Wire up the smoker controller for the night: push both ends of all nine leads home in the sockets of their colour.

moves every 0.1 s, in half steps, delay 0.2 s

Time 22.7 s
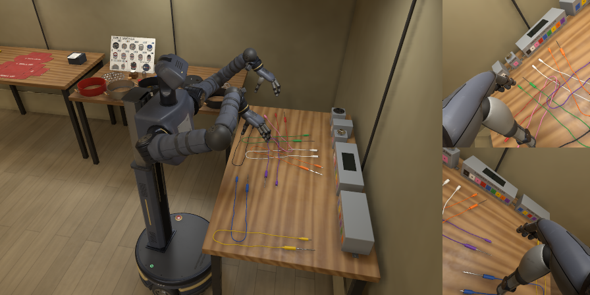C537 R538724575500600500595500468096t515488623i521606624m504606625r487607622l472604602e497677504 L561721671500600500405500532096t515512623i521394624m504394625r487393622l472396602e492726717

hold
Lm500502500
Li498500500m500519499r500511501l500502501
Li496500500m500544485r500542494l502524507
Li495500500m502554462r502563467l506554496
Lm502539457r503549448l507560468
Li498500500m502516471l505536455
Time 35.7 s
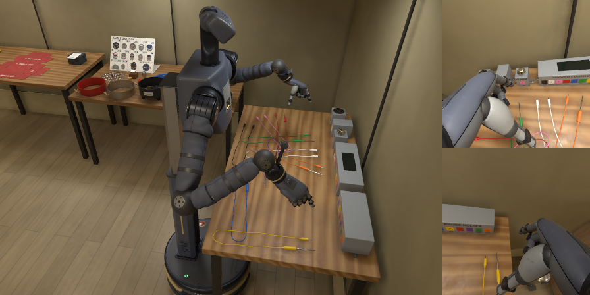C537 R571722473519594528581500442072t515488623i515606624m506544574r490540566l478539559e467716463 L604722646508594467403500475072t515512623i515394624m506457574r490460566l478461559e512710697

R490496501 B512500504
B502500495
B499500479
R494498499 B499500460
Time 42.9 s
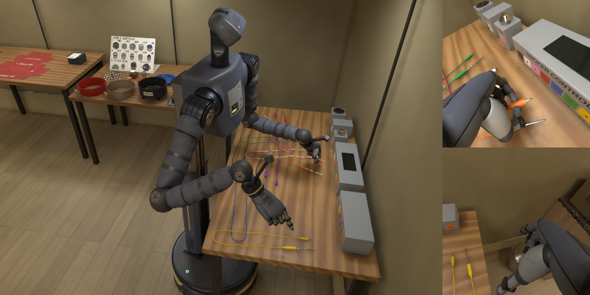C537 R547722451527594521563500422072t515488623i515606624m506544574r490540566l478539559e448716467 L623779594526593475459487410001t518466606i519443608m507455564r490458557l479459552e537741635

L459512409477478508500t500495497e508504455
L471530424480482506500t501494497i501507496e496504454
L485538443484486505500t501495498i501506497e506500473
L501536468488490503500t501498499i501503498m500499499e513498487
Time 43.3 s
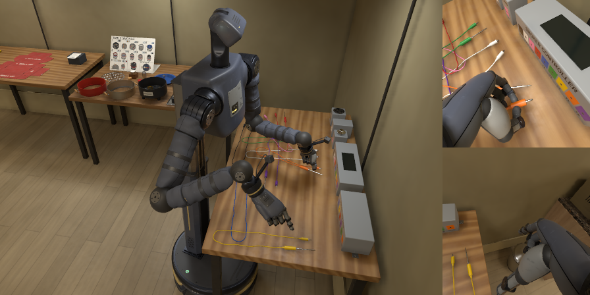C537 R547722451526594521563500422072t515488623i515606624m506544574r490540566l478539559e448716467 L614778574525590463475469408001t517465605i519444607m507455563r490457556l478458551e542741628

L511528487494494503500t501497499i501504498
L510514495t500498499i500503498
L504504498498500500500t500499499i500503499m500500501
Lm500501501
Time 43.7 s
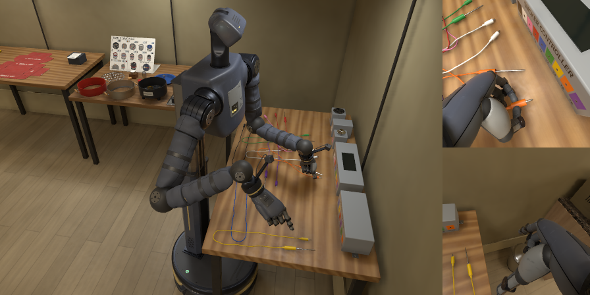C537 R547722451526594521563500422072t515488623i515606624m506544574r490540566l478539559e448716467 L614785568525588459483463409001t518465606i519443607m507455562r490457556l478458551e543741623

hold
Lm500500501r500500501l500501501
hold
L500500502
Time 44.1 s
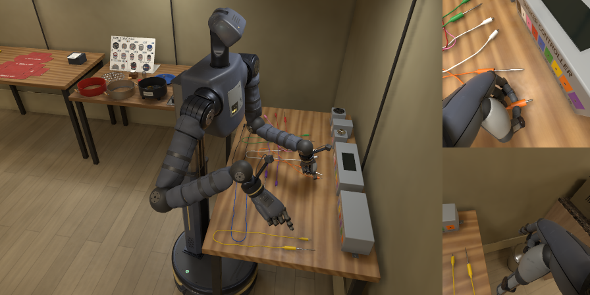C537 R547722451527594522563500422072t515488623i515606624m506544574r490540566l478539559e448716467 L614785568525587459482462409001t518465606i518443608m507455563r490457556l478458551e543741623

hold
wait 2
L512502499500496500500
L526504496500494502500
L541506490502490502500
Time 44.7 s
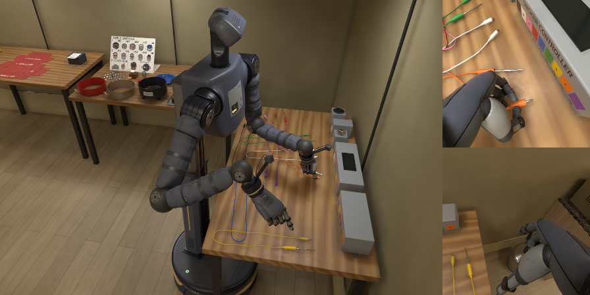C537 R547722451526594522563500422072t515488623i515606624m506544574r490540566l478539559e448716467 L614785568525588459482462409001t518465606i518443608m507455564r490457557l478459552e543741623

L553508487502488502500
L551506487500490502500
L543502492500492502500
L530500495i501504498
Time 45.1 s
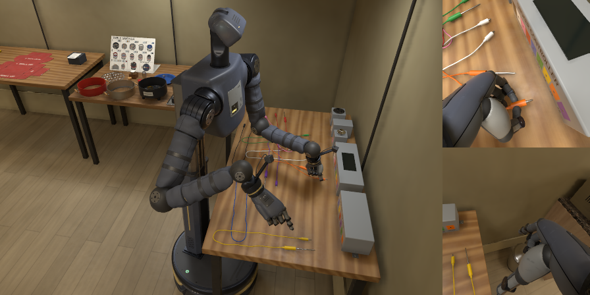C537 R547722451526594521563500422072t515488623i515606624m506544574r490540566l478539559e448716467 L623787566527588461489463408001t518465606i518443608m507455564r490457557l478459552e549740616

L516500497
L510500499
L508498499
L508500499e510498503
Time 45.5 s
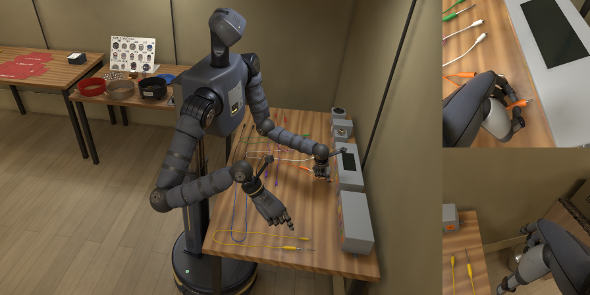C537 R547722451526594521563500422072t515488623i515606624m506544574r490540566l478539559e448716467 L630787565527589463493463407001t518465606i519443608m507455564r490457557l478459552e554738612

L508500499e510496503
L508500499
L506498497
L504498498
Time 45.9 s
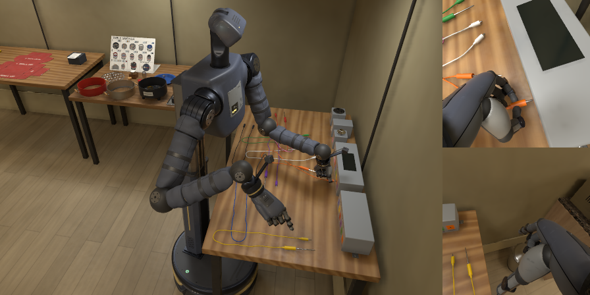C537 R547722451526594522563500422072t515488623i515606624m506544574r490540566l478539559e448716467 L632787564527589463493463407001t518465606i519443608m507455564r490457557l478459552e556737612

L504500500
Lt501498499i501505497r500500499l501499499
L502500500t501497499i501506496m500500499
Lt501494498i501508495
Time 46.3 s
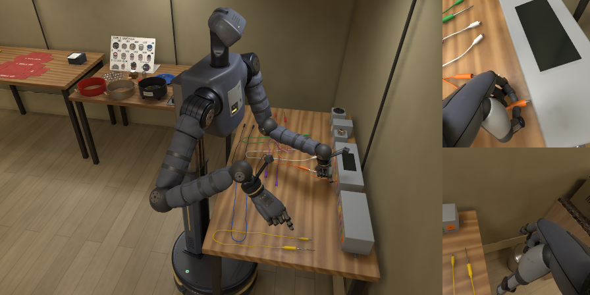C537 R547722451527594521563500422072t515488623i515606624m506544574r490540566l478539559e448716467 L632787564527589463493463407001t517465605i519443608m506455564r490457557l478459552e557737611

L502498498t503487493i503514491m500501501r500500501l500501501
L504498496t504478486i505520484
L506498497t504477485i505521484m500500501r499500500
L510498499t504476485i506523483m500499499r499500499l500499499
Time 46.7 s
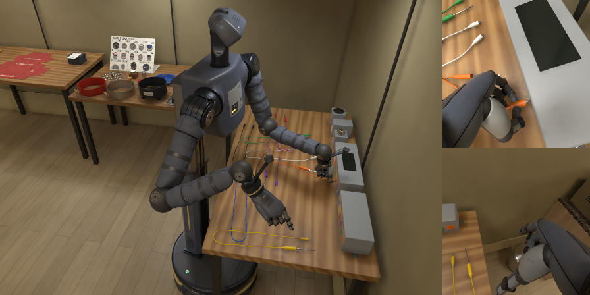C537 R547722451526594522563500422072t515488623i515606624m506544574r490540566l478539559e448716467 L632787564527589463493463407001t517465606i519444607m507455563r490457557l479458551e557737611

L516498499
L520498496r500499499
L522498496m500500499
L526496496
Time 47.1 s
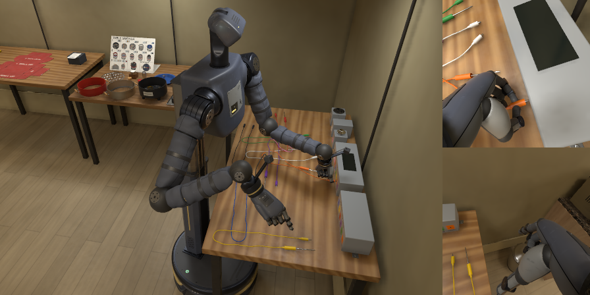C537 R547722451527594522563500422072t515488623i515606624m506544574r490540566l478539559e448716467 L633787564527589463493463407000t517464606i519444608m507455564r490457557l478458551e558736610

L526496496
L524496496t506477484
hold
hold
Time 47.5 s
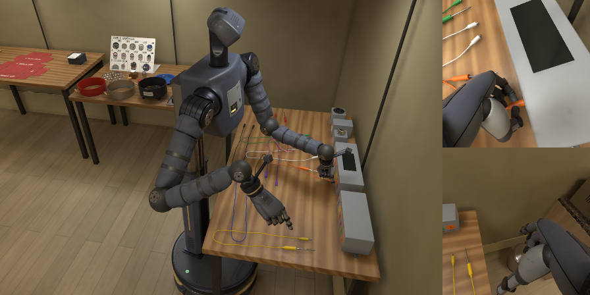C537 R547722451527594521563500422072t515488623i515606624m506544574r490540566l478539559e448716467 L635787563527589463493463407000t515464606i519444608m507455563r490457556l478458551e559735609

L516494497
hold
L514494497
L510496497
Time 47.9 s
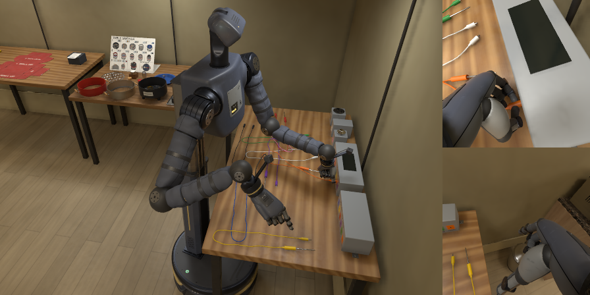C537 R547722451527594521563500422072t515488623i515606624m506544574r490540566l478539559e448716467 L636787563527589463493463407000t515464606i519444608m507455563r490457556l478458551e560735609

L504496498
L500496498
L498496498
L498496498
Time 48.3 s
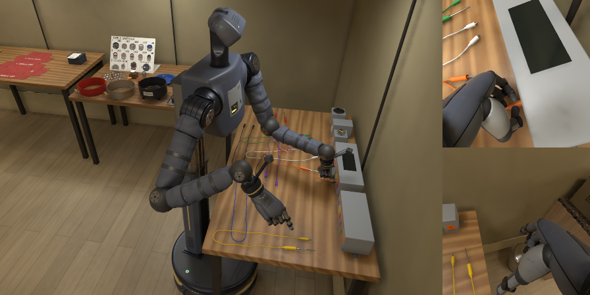C537 R547722451527594521563500422072t515488623i515606624m506544574r490540566l478539559e448716467 L635787563527589463493463407000t515464606i519444608m507455563r490457556l478458551e559735609

L498496498
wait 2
L500496498t502487492i503513492
Lt499500500i500501500
L502496498t500502500i500499500
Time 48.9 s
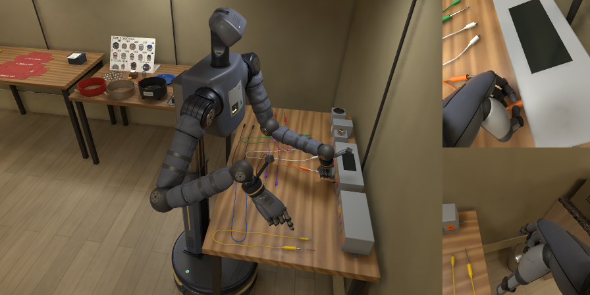C537 R548722451526594521563500422072t515488623i515606624m506544574r490540566l478539559e448716467 L635787563527589462493463407000t516464606i519444608m507455563r490457556l478458551e559736610

Lt501503500i500498499
Lt501504500i500498499
L498500500t500507500i499493499m500501503r500501502l500501501
L492494505t500506501i499492499m500501507r500502506l501502505
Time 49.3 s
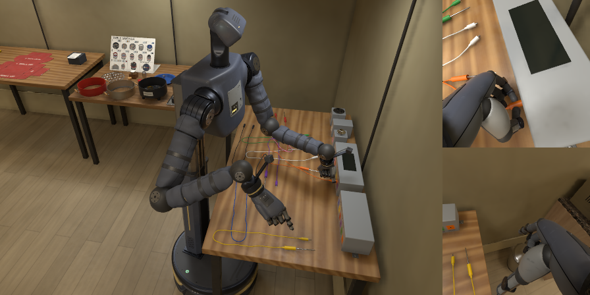C537 R547722451526594521563500422072t515488623i515606624m506544574r490540566l478539559e448716467 L635787563528588462493463407003t516466606i518441608m507455563r490457556l478458551e559736610

L487486511500500500500t501503500m500502507r500501504l500501503
L478472526494500499500t501501500i500499500m500500506r500503504l501502503e486510539
L468462543488502499500m500500505r500502504l501502503e474516567
L452462567480504500500r500501504e448520589
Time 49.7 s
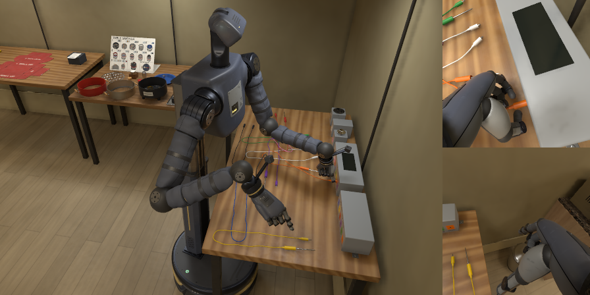C537 R547722451526594522563500422072t515488623i515606624m506544574r490540566l478539559e448716467 L634784564528588462493462408012t517472606i517433607m507457570r490458561l478460555e558736611

L438464588472504499500r500500502e421518606
L429470601470502497500r500499502l500500501e402506616
L427478605470500497500e394492612
L427484605474496496500l500499501e387480605
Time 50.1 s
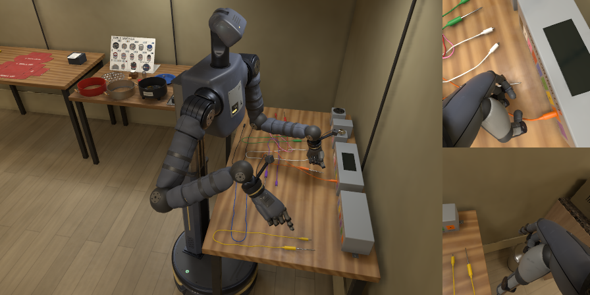C537 R548722451526594522563500422072t515488623i515606624m506544574r490540566l478539559e448716467 L622776580528580447490447416012t517472606i517434608m507457574r490460565l479462558e547740630

L427488603478494496500e384466593
L427492601484490496500l500499501e381454579
L425496603488486497500
L425498603494482499500
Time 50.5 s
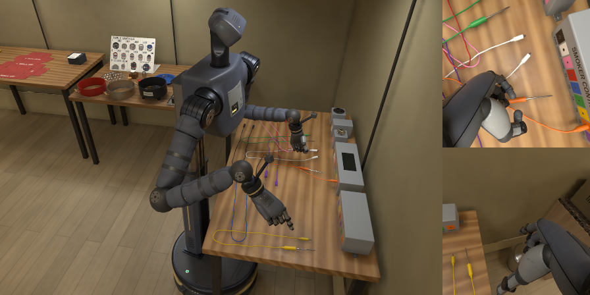C537 R547722451526594522563500422072t515488623i515606624m506544574r490540566l478539559e448716467 L606772603532567433491432427012t517472606i517434608m507457574r490459566l478461559e522736653

L425500601500478498500
L425502599506472499500e392438510
L423502598510466503500e406434509
L425504597514462505500e419442493
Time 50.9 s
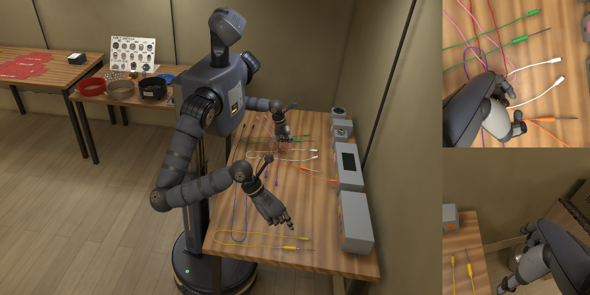C537 R547722451526594522563500422072t515488623i515606624m506544574r490540566l478539559e448716467 L590771626543565437501430429012t517472606i517434608m507457574r490459566l478461560e496723664

L427506597521458508500e429460470
L430508593523452514500e446482457
L432512587526450518500e466498455
L437514580526450520500e484512459
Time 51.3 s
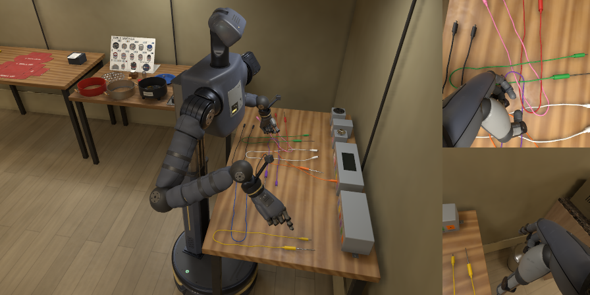C537 R547722451526594522563500422072t515488623i515606624m506544574r490540566l478539559e448716467 L574772649555574461527440424012t517472606i517434608m507457574r490459566l478461560e477710662

L445516575526450524500e502532454
L450520571524452526500e518542458
L454524567523452528500e532544475
L458528562519452530500e545546490
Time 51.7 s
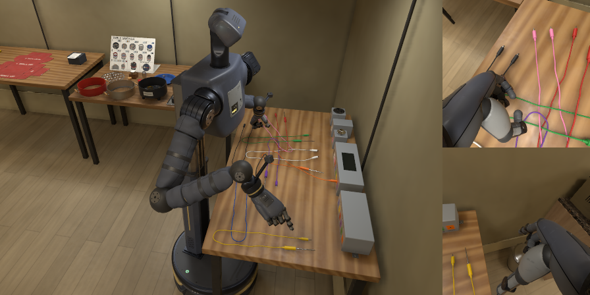C537 R547722451527594521563500422072t515488623i515606624m506544574r490540566l478539559e448716467 L560776668551586497562461432012t517472606i517434608m507457574r490459566l478461560e472712653

L461530560517452531500e552546497
L469530551515458529500e554542501
L476530540512464525500e551534503
L485528530508474517500
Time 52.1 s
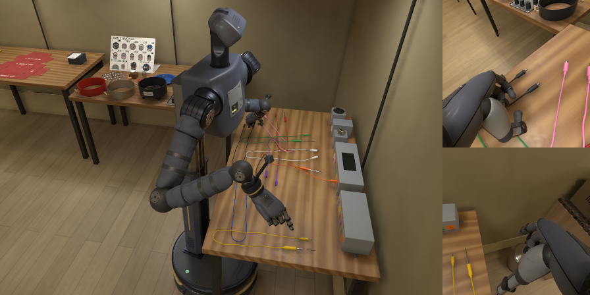C537 R547722451526594522563500422072t515488623i515606624m506544574r490540566l478539559e448716467 L550782683527593524588486455012t517472606i517434608m507457574r490459566l478461560e480721649

L490526517505482512500
L495516509503490508500
hold
hold
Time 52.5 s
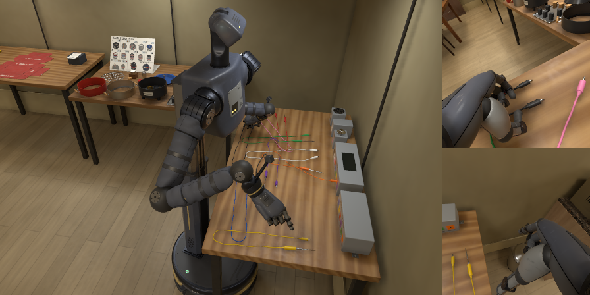C537 R547722451526594521563500422072t515488623i515606624m506544574r490540566l478539559e448716467 L546788690510594533596499472012t517472606i517434608m507457574r490459566l478461560e489727649

hold
hold
hold
L500500498
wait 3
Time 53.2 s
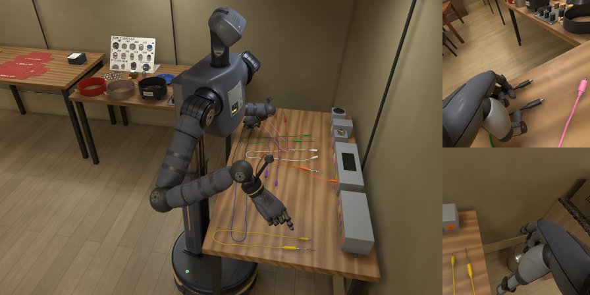C537 R547722451526594522563500422072t515488623i515606624m506544574r490540566l478539559e448716467 L546788689510594533596500472012t517472606i517434608m507457574r490459566l478461560e490728649

L503506514
L509514527
L511528533500498498500
L509538529
L506532518
